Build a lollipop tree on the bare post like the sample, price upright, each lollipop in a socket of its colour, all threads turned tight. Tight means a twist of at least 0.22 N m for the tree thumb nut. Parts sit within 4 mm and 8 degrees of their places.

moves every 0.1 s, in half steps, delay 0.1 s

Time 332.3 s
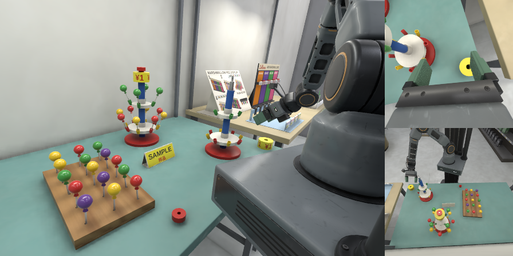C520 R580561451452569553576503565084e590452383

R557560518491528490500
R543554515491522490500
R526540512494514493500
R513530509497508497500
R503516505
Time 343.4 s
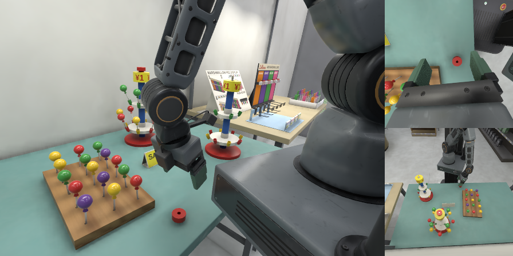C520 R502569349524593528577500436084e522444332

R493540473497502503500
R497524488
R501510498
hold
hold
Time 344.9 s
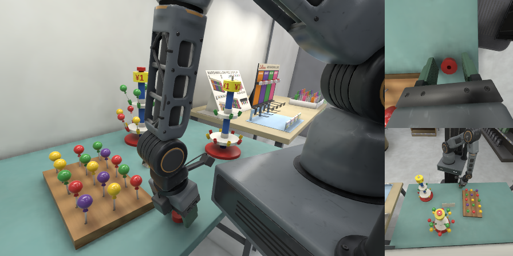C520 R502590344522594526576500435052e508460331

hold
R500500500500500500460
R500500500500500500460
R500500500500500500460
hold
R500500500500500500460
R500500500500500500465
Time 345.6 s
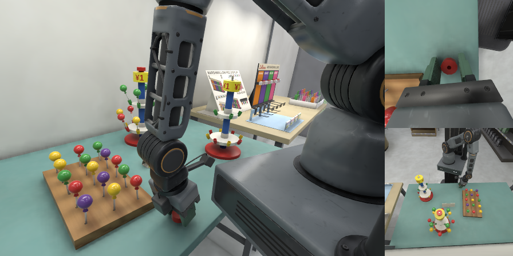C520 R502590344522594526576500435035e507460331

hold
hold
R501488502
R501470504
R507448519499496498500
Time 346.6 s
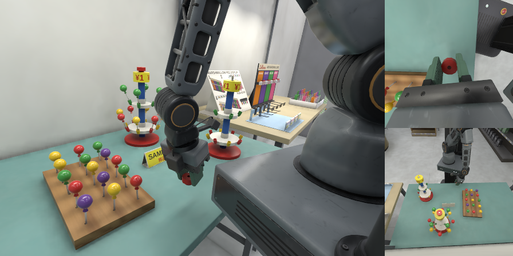C520 R507571358522594526582497443031e522445338

R532428589498478501500
R532428589499478502500
R533428586501480502500
R535428584501480504500
R537426583501480504500
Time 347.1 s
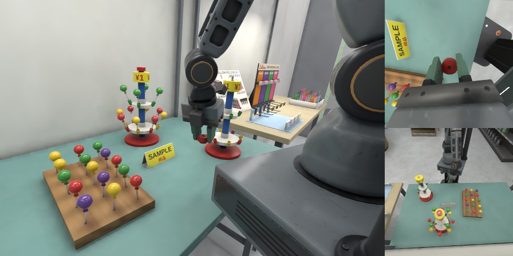C520 R516550383514595527592497461031e548432344

R538426581501480504500
R540422580502480501500
R541422578502482501500
R541424578502484501500
R540424580502482501500
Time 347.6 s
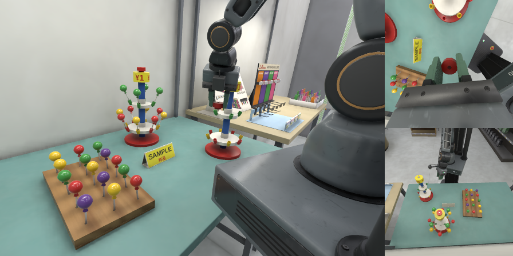C520 R525533401507595529597500476031e561428340

R540426580502480499500
R538426581502480499500
R533434576504480499500
R526444566506482498500
R520458551505484497500
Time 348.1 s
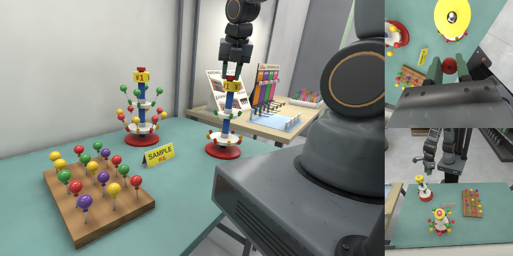C520 R535515421501595531600501493031e566427338

R514472536504490499500
R508484521504494499500
hold
hold
hold
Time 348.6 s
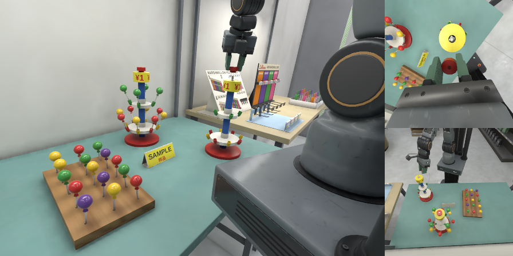C520 R537509428500594534600500499031e567427340

R500500500
R503498510
R506498523
R511500541498500501500
R514502552
R514506552
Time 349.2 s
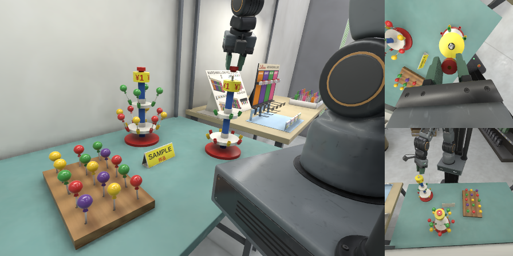C520 R538509434500594533600500499031e566428343

R509516535
R505522517
R502522506
R501520502
R500518500
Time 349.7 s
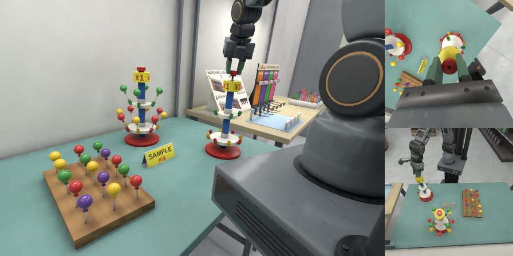C520 R540514440500594534600500500031e564430351

R500514500
R500510500
R500506500
hold
hold
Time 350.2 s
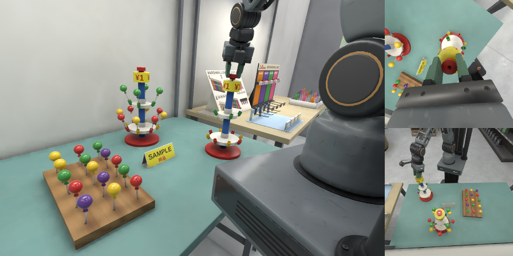C520 R540516440500594533600500499031e564431352

R500502500501500502517
hold
hold
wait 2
R500500500500500500500
R500500500498500499500
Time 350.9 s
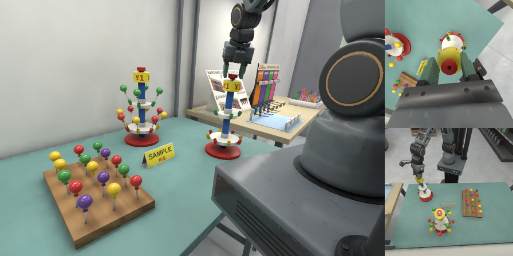C520 R540516440499594534600501499048e564431352

R499500498492500500500
R499502498485498500500
R501504496479498499500
R501504496473498501500
R500502494471498501500
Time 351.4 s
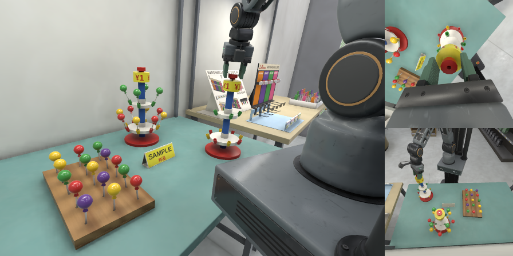C520 R540517439500598522600500500048e563432355

R500504494473498499500
R499504496477500498500
R499502498484500500500
R501502498490500501500
R501502498494500500500
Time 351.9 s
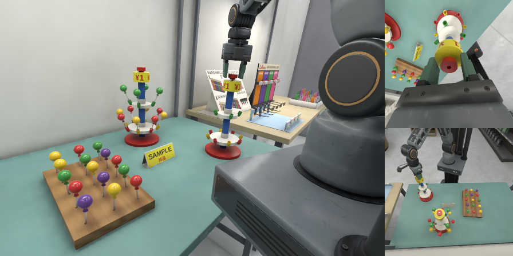C520 R540518438500600501600500501048e562435362

hold
hold
hold
R500500500500500500460
R500500500500500500460
R500500500500500500460
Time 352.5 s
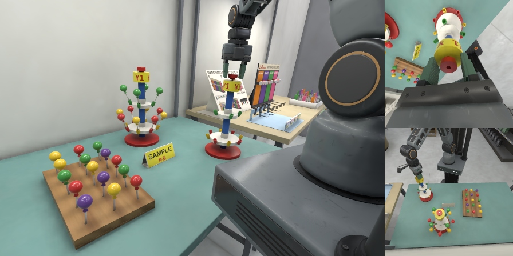C520 R540518438500600500600500501048e562436363

R500500500500500500460
R500500500500500500465
hold
R500500500500508500500
R500500500500546500500
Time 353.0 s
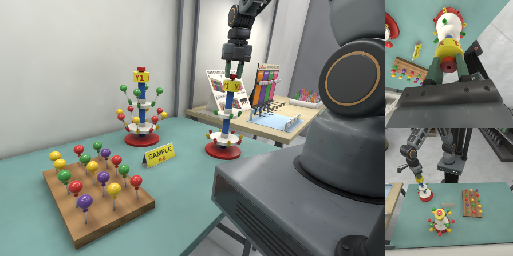C520 R540518438500600500600500501031e562436363

R500500500500586500500
R500500500500608500500
R500500500501614502500
R500500500501614502500
R500500500499614502500
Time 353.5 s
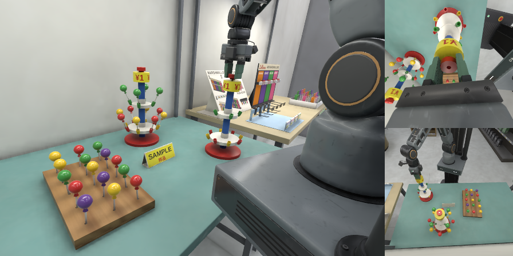C520 R540518438501600500569500428031e562436363

R500500500501614502500
R500500500501614502500
R500500500501616502500
R500500500501616502500
R500500500501614502500
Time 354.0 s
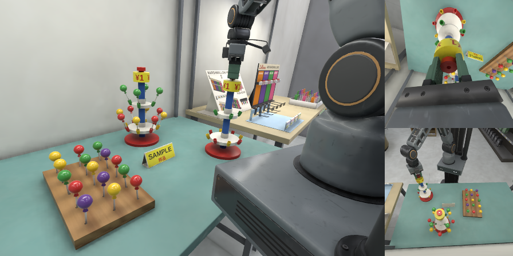C520 R540518438501600500474500404031e562436363

R501500502501614502500
R501500502501614502500
R501500502501616502500
R501500502502614501500
R501500502502614501500
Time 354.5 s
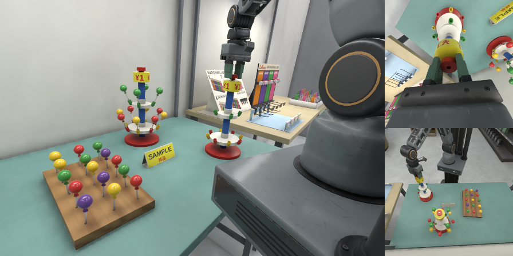C520 R540518438501600499404501473031e561436363

R501500502502616501500
R501500502502614501500
R501500502502616501500
R501500502502614501500
R501500502502614501500
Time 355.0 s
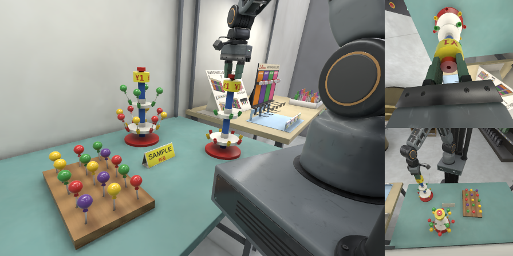C520 R540518438501600499427501569031e561436363

R501500502502614501500
R501500502502614501500
R501500502502616501500
R502500501502616501500
R502500501502614501500
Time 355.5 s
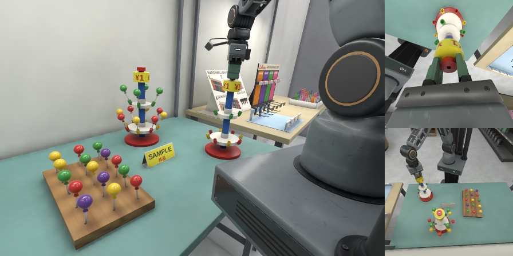C520 R540518438500600499531501595031e562436363

R502500501502614499500
R502500499502608499500
R500500500502568499500
R500500500502528499500
hold
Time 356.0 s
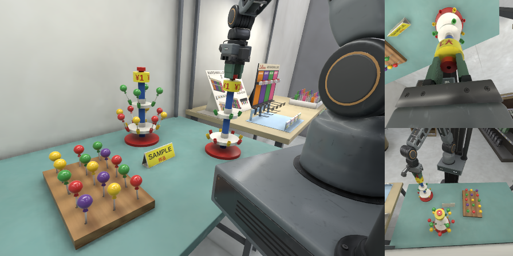C520 R540518438500600499585500552031e562436363

hold
R502500499502500499511
hold
hold
hold
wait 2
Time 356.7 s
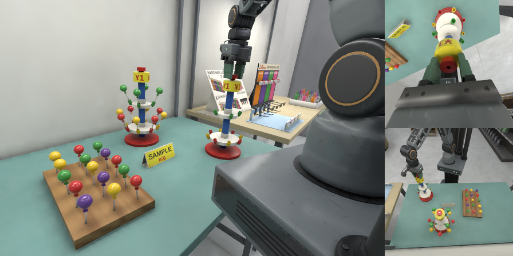C520 R540518438500600500586500551042e562436363

R498500501500492500500
R500498500500456500500
R500500500500416500500
R500500500500396500500
R500500500500390500500
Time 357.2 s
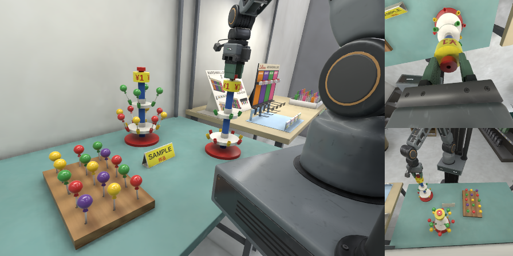C520 R540518438500600500551500586042e562436363

R501500502502392499500
R500500500502390499500
R500500500501390498500
R500500500499390498500
R500500500500390500500
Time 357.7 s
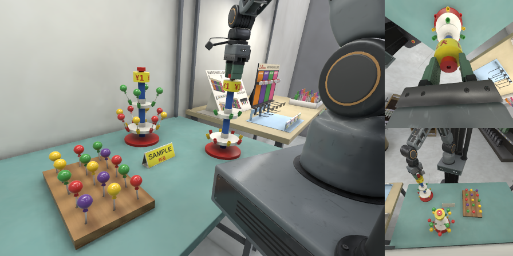C520 R540518438500600500466500594042e562436363

R500500500500390500500
R500498500500390500500
R500500500499390498500
R500500500502390499500
R500500500502390499500
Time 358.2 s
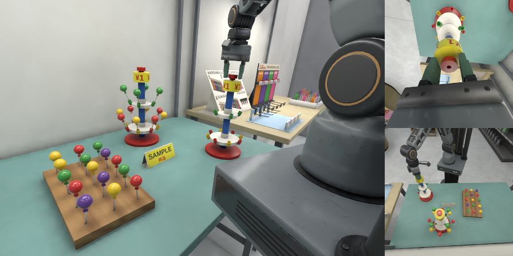C520 R540518438500600500403500525042e562436363

R500500500500390500500
R500500500499392498500
R500500500499392498500
R500500500502392499500
R500500500500390500500
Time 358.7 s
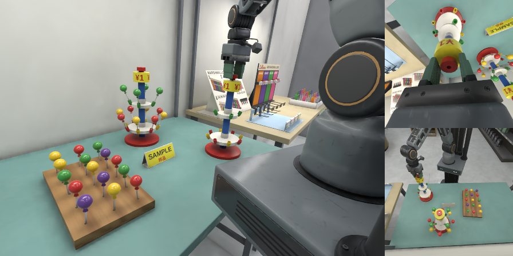C520 R540518438500600500426500433042e562436363

R500500500500390500500
R500500500500390500500
R500500500502388499500
R500500500502390499500
R500500500502390499500
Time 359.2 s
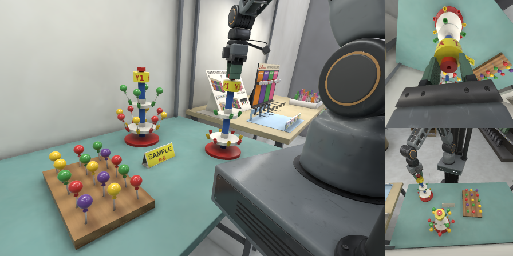C520 R540518438500600500515500401042e562436363

R500500500499392498500
R500500500499390498500
R500500500500392500500
R500500500502398499500
R500498500502434499500
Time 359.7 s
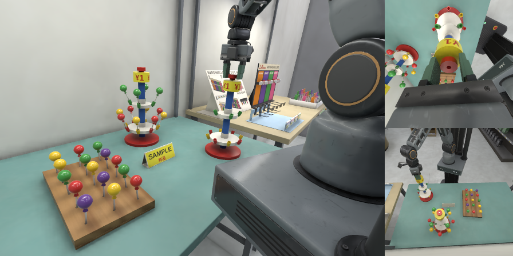C520 R540518438500600500590500457042e562436363

R500498500
R500500500500496500500
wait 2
R500500500500500500460
R500500500500500500460
R500500500500500500460
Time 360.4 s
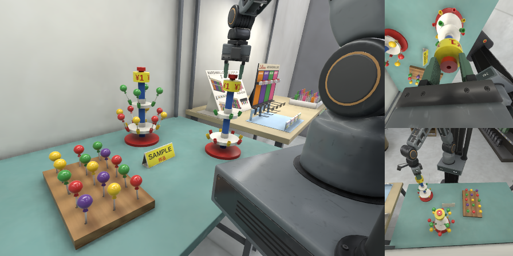C520 R540518438500600500597500476042e562436363

R500500500500502500460
hold
hold
R500500500500506500500
R500500500498542501500
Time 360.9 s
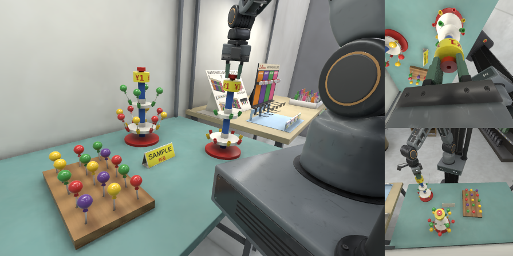C520 R540518438500600500597500476031e562436363

R500500500498584501500
R500500500501606502500
R500500500501608502500
R500500500499610502500
R500500500499610502500
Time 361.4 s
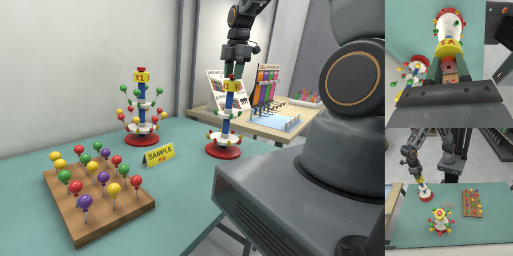C520 R540518438501600500551500414031e562436363

R500500500501608502500
R500500500501610502500
R500500500501610502500
R500500500501610502500
R500500500501610504500
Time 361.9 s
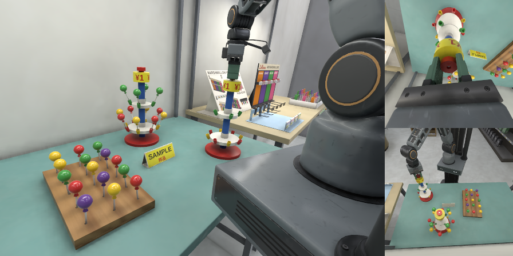C520 R540518438501600500467500406031e561436363

R501500502501608504500
R501500502501608502500
R501500502501610502500
R500500500501612502500
R500500500501610502500
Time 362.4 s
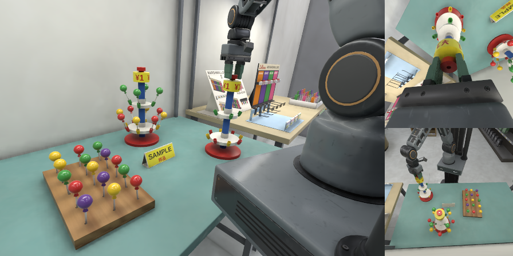C520 R540518438500600499401500486031e562436363

R500500500501608502500
R501500502501610502500
R501500502501610502500
R501500502501610502500
R501500502501610502500
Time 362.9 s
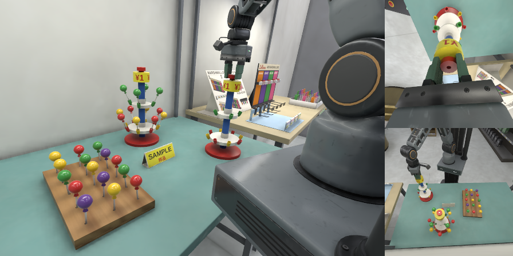C520 R540518438500600499433501574031e562436363

R500500500501610502500
R500500500501608502500
R501500502501610502500
R501500502502610501500
R501500502502610501500
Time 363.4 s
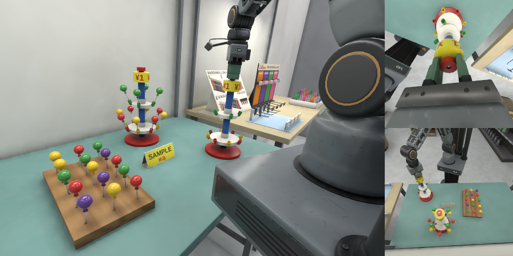C520 R540518438500600499524501597031e562436363

R501500502501610502500
R500500500502602501500
R500500500502564501500
R500500500500526500500
hold
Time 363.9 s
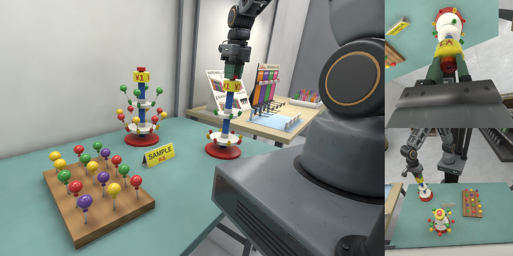C520 R540518438500600500585500553031e562436363

hold
R500500500500500500511
hold
hold
hold
hold
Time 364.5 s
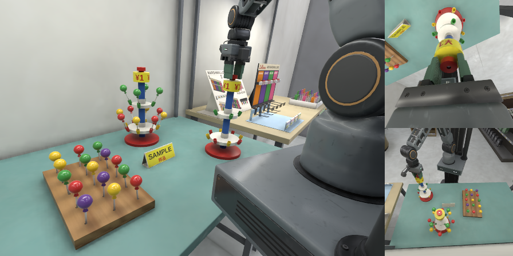C520 R540518438500600499586500551040e562436363

hold
R500500500500494500500
R500500500502456499500
R500500500502416499500
R500498500500394500500
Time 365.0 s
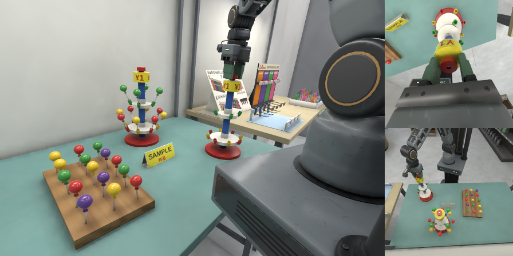C520 R540518438500600500573500568042e562436363

R500498500500392500500
R502500501500392500500
R502500499500392500500
R500500500499390498500
R500500500502390499500
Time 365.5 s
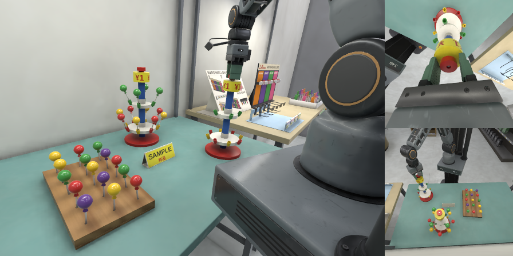C520 R540518438500600500486500599042e562436363

R500500500502390499500
R500500500500392500500
R500500500499390498500
R500500500499390498500
R500500500502390499500
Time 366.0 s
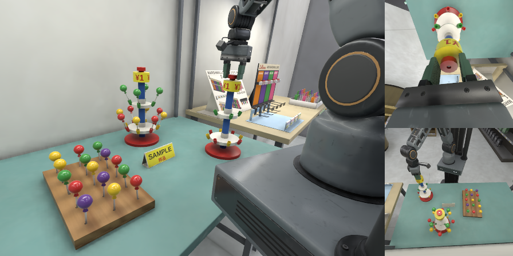C520 R540518438500600500410500543042e562436363

R500500500500390500500
R500500500500392500500
R500500500500392500500
R500500500502390499500
R500500500501390498500
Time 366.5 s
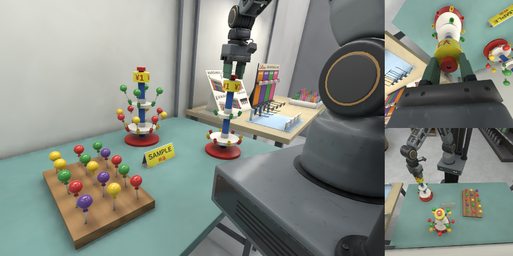C520 R540518438500600500414499449042e562436363

R500500500501390498500
R500500500500392500500
R500500500500390500500
R500500500500392500500
R500500500501390498500
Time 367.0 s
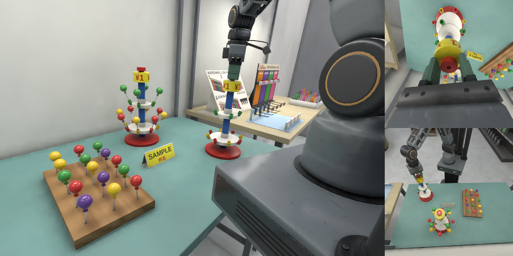C520 R540518438500600500495500400042e562436363

R500500500501390498500
R500500500500390500500
R500500500500392500500
R500500500500390500500
R500498500502398499500
